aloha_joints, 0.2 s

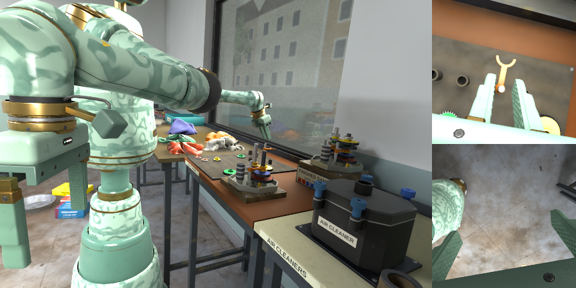R joints 70 14 97 117 67 123 6, 141 -579 166, 0 0 -100, 0 -100 0, 110. L joints 64 34 -64 66 66 -83 -103, 644 327 130, 44 18 -88, 37 -93 0, 22. Torso joints 442. Base. Camera 322 -858 338, 5 98 -21, 100 -4 6
[1.120, 0.599, -1.116, 1.157, 1.160, -1.452, -1.797, 0.20, 1.225, 0.252, 1.690, 2.049, 1.176, 2.150, 0.099, 1.00, 0.442, 0.000, 0.000, 0.000]

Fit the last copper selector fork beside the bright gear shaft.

[1.107, 0.594, -1.121, 1.147, 1.139, -1.424, -1.800, 0.20, 1.225, 0.252, 1.690, 2.050, 1.176, 2.150, 0.099, 1.00, 0.442, 0.000, 0.000, 0.000]
